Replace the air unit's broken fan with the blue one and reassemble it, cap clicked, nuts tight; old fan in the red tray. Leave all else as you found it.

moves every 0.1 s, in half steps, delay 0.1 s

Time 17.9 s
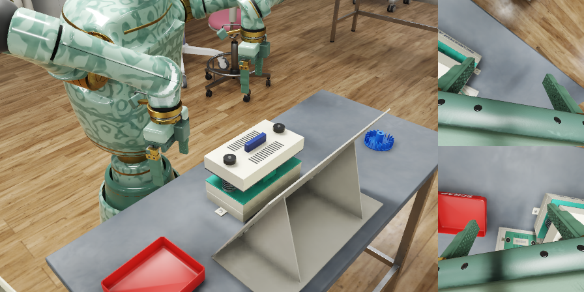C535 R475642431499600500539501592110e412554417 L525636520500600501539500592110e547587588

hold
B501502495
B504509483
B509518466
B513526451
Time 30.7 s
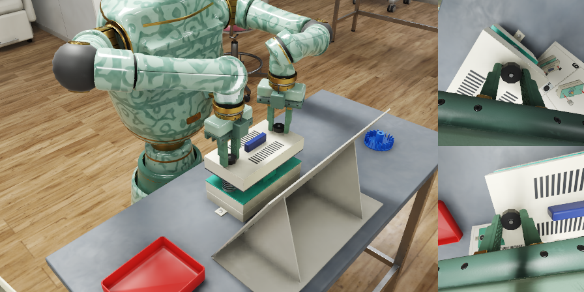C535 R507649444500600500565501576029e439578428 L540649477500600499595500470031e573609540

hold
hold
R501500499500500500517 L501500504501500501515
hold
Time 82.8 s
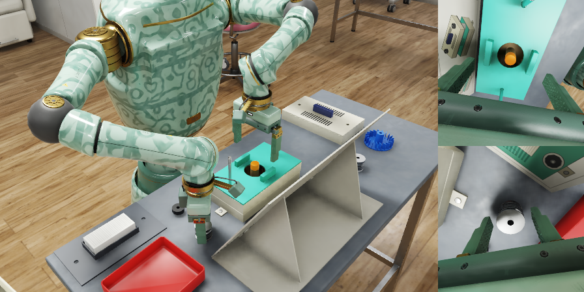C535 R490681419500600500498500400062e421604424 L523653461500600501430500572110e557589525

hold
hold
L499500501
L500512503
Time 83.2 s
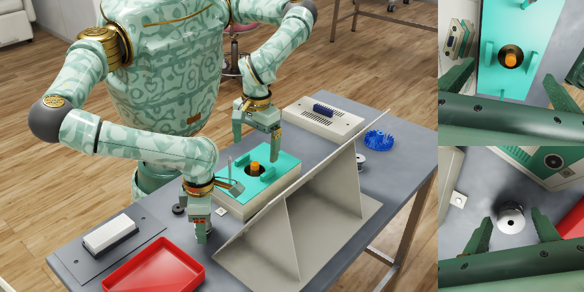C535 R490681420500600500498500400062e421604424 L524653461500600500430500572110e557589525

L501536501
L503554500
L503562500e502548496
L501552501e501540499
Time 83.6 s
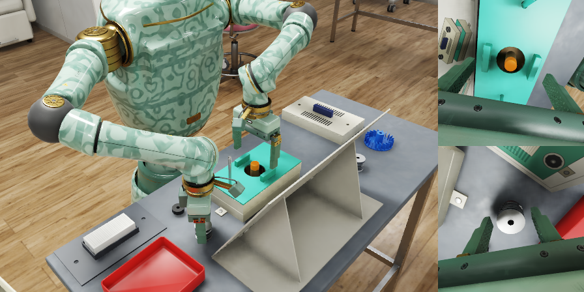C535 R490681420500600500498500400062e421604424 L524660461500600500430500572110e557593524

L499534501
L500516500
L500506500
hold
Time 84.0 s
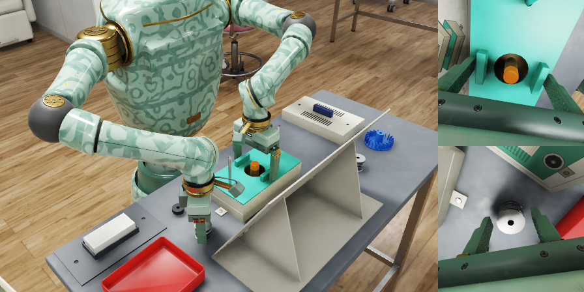C535 R490681420500600500498500400062e421604424 L524668461500600500430500572110e557599524

hold
L499498501500500500460
L499498501500500500460
L501500501499500499460
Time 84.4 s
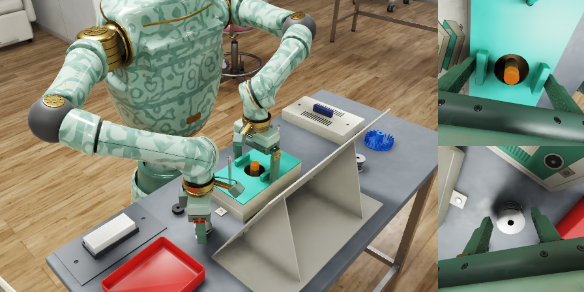C535 R490681420500600500498500400062e421604424 L524668461500600500430500572099e557599524

L501500501499500499490
L501500501500500500490
L499500501500500500490
hold
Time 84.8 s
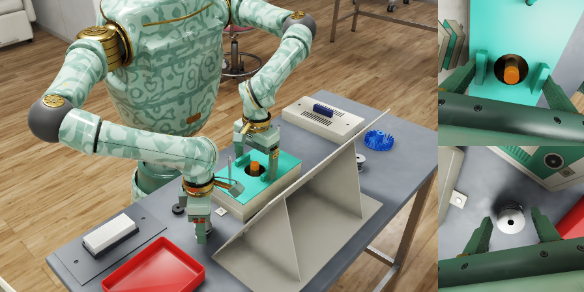C535 R490681420500600500498500400062e421604424 L524668461500600500430500572099e557599524

hold
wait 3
L500466500
L500434500
L499412501
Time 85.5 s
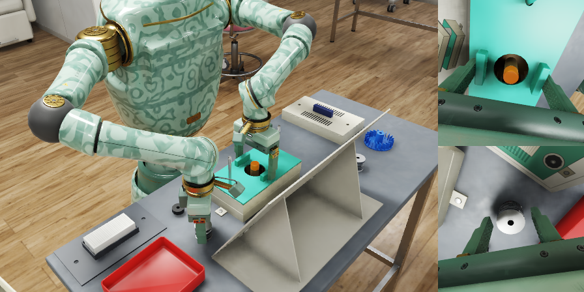C535 R490681420500600500498500400062e421604424 L524666461500600500430500572099e557598524

L499410501
L499408501500496500500
L501406504500488500500
L509402519500472500500
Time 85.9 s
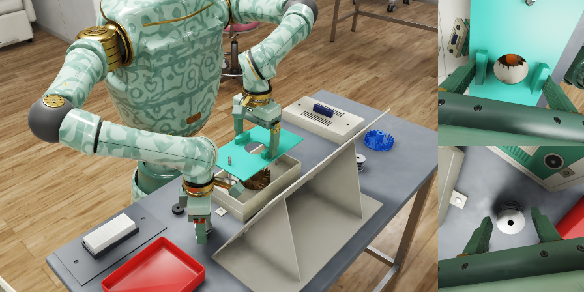C535 R490681420500600500498500400062e421604424 L524648461500600499430501571100e557586525

L522400537499450501500
L538420563500446503500
L551448584501446501500
L560476595503446500500
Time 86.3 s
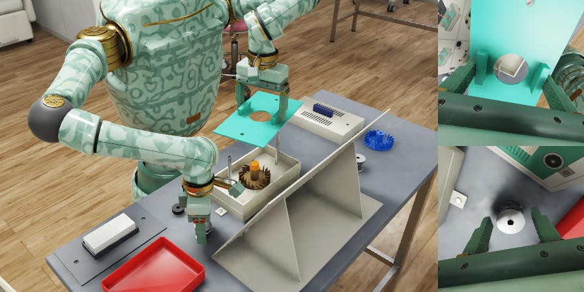C535 R490681420500600500498500400062e421604424 L528629469500600499412500548099e562575533

L564496599503446500500e572506588
L564512599500446500500e570522594
L561526599500446500500
R501498501 L558544594501446501500
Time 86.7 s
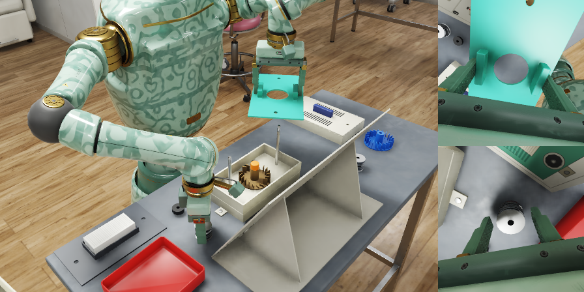C535 R490681420500600500498500400062e421604424 L541627488500600499401500511099e577575552

L553562585503446500500
L545582571503444500500
L535596558501446501500
L524606540500446500500
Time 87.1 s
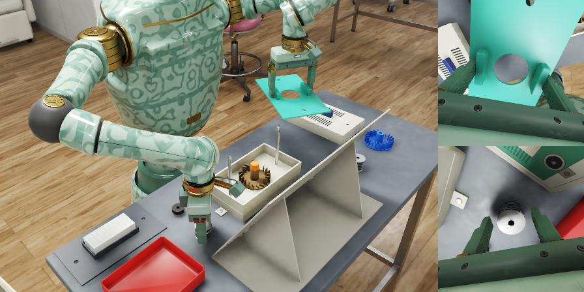C535 R490681420500600500498500400062e422604424 L552639506500600499404500472099e586585570

L516612526500448500500
L507614513500452500500
L503614506500458500500
L501606501500476500500
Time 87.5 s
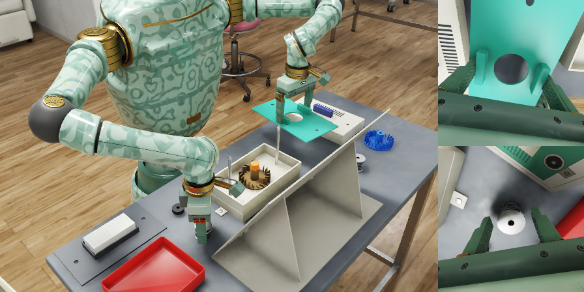C535 R490681420500600500498500400062e421604424 L556662512500600500421499438099e589600576

L499592501500492500500
L499564501
L499536501
L500514500
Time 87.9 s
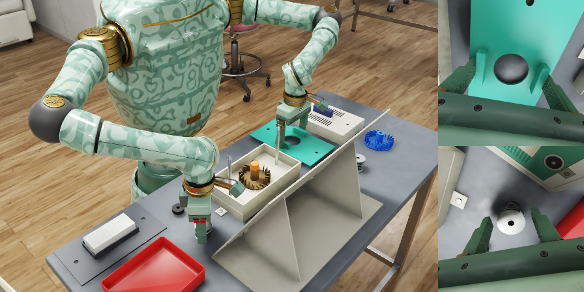C535 R490681420500600500498500400062e422604424 L556682512500600500429500430099e588611575

hold
hold
hold
L500502500
L500502500500502500511
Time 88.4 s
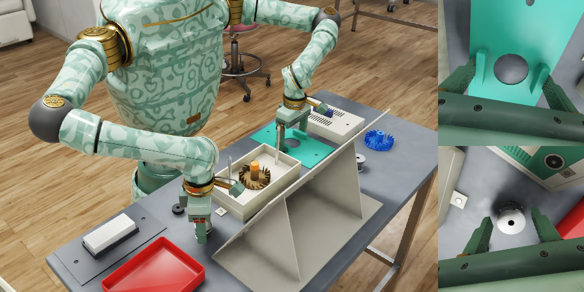C535 R490681420500600500498500400062e422604424 L556683512500600500429500430099e588612574

hold
hold
hold
L499492501500502500500
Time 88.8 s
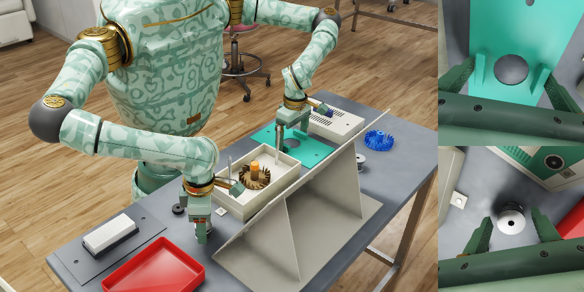C535 R490681420500600500498500400062e422604424 L556683512500600500428500430110e588612574

L499462499500516500500
L497428494500536500477
L494410473500564500500
L487412449500586500469
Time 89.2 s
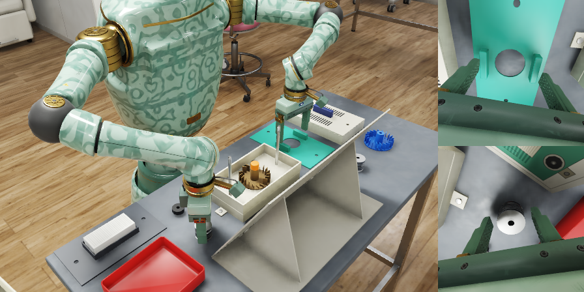C535 R490681420500600500498500400062e422604424 L556674511500600500417500444087e589607574

L482432423500598500500
L476456407500600500477
L466474400500600500500
L456480401499600499500
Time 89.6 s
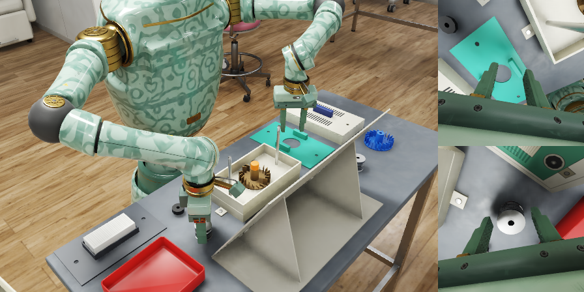C535 R490681420500600500498500400062e422604424 L552661494500600500401500511042e585596560

L445484406499600499500
L435484413499600499500
L426484419499600499500
L420486424499600499500
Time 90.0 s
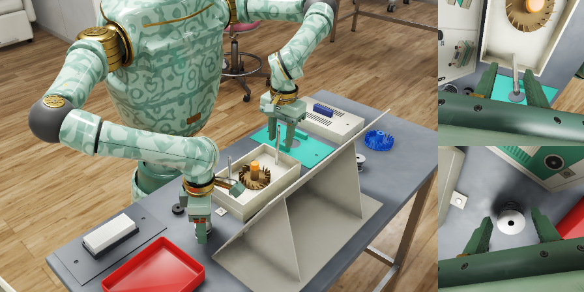C535 R490681420500600500498500400062e422604424 L540658475500600500433500574042e574591540

L421488434500594500500
L429488446499582501500
L456492468497550500500
hold
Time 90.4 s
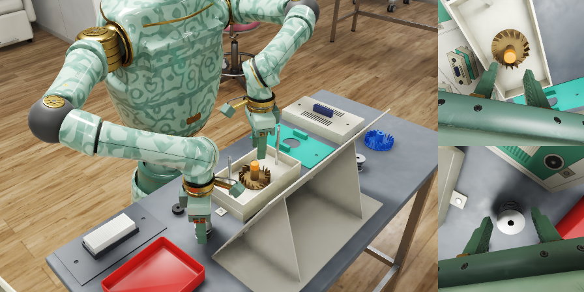C535 R490681420500600500498500400062e422604424 L525655462500600500489500599042e559588526

hold
hold
hold
hold
L499530501
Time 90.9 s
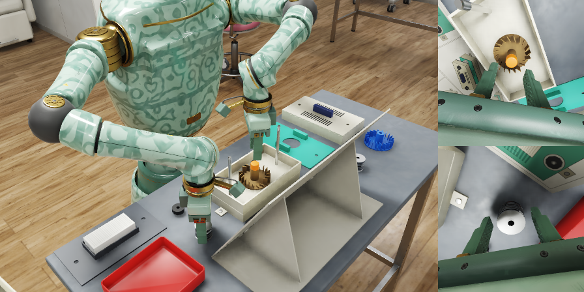C535 R490681420500600500498500400062e422604424 L524655461500600499492501600042e557588525

L499556501
L500558500
L500540500
L499520501500502500500
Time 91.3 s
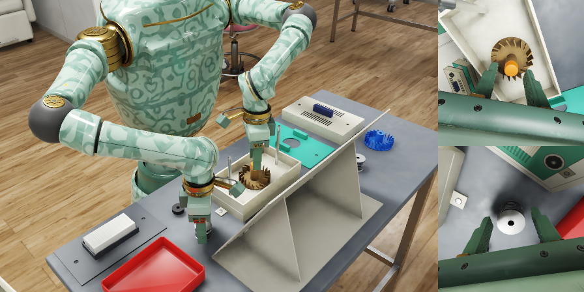C535 R490681420500600500498500400062e422604424 L524664461500600500492500600042e557593524

hold
L501500501500500500500
L501498501500500500460
L499498501500500500460
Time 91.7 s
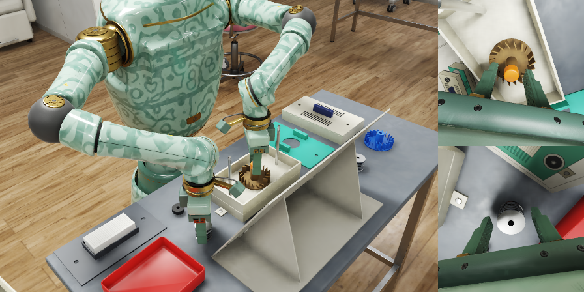C535 R490681420500600500498500400062e422604424 L524667461500600500493500600042e557595524

L499498501500500500475
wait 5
L499486501
L499474501
L499460501
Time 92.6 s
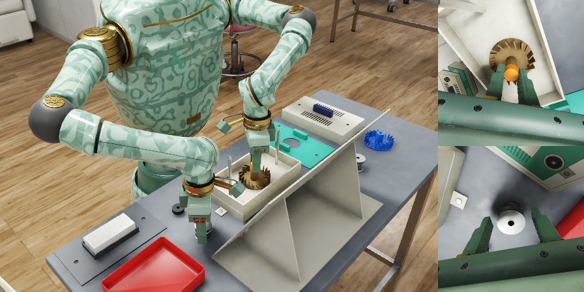C535 R490681420500600500498500400062e422604424 L524667461500600500493500600021e557595524

L499466501
L500480500
hold
hold
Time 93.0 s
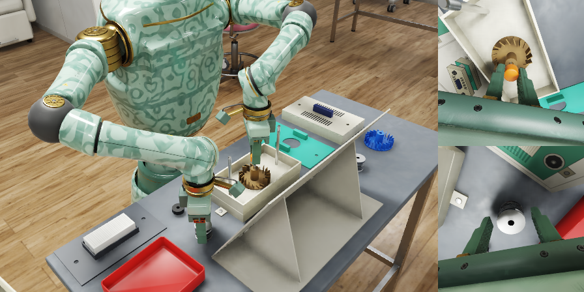C535 R490681420500600500498500400062e422604424 L524660461500600500493500600021e557591524

hold
R501462501499488499500 L488498528500516500500
R507428502499474499491 L474496557500532500500
R529412508500456500500 L464502581500544500500
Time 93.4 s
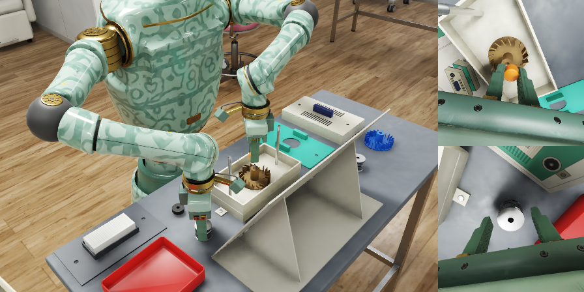C535 R491676419500600500504500400062e421603424 L523660465500600500500500600021e558590525

R553420513499442501482 L458516592500552500500
R580444515499436501500 L458530595501554499500
R596468520500434500491 L458540592503554500500e521516516
R598484537500434500500 L462554582503556500500
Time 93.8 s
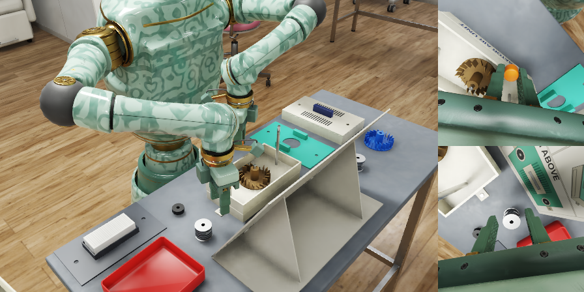C535 R503662422500600500543500410035e430594424 L514664483501600499536501593021e564588531

R589492553500436500500 L468570568500554500500
R569496576500436500500 L477576546500548500500
R548496592500434497500 L487572524500538500500
R531494603500434497500 L495550510500522500500
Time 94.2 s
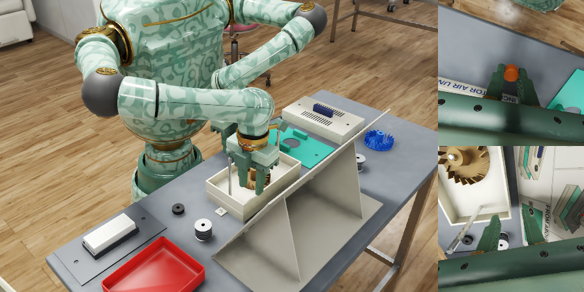C535 R520660434499600500580501440035e449592428 L508679496500600500567500574021e565595531

R517494605499436499500 L498528504
R506496602500440500500 L500514500
R499498589500448500500 L499508499500500500521
R497498552501470499500
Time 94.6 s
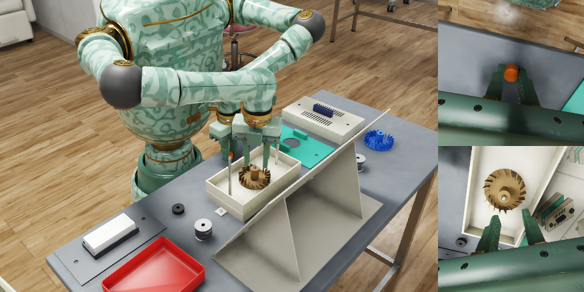C535 R524660456500600499598500481035e457590431 L508684496500600500572500570022e565599530

R500498517501490499500
hold
R500500500501500501500
hold
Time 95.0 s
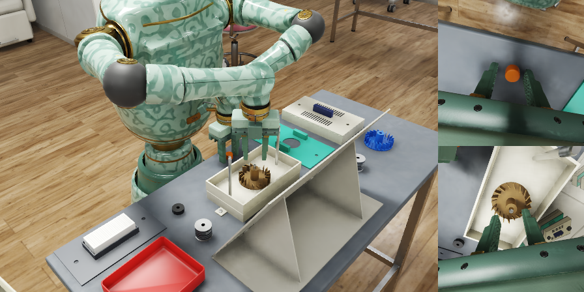C535 R524659460500600500600500490035e459589432 L508684496500600500572500569041e564599529

hold
L503502503
hold
R500504500
R501532501
R501560501
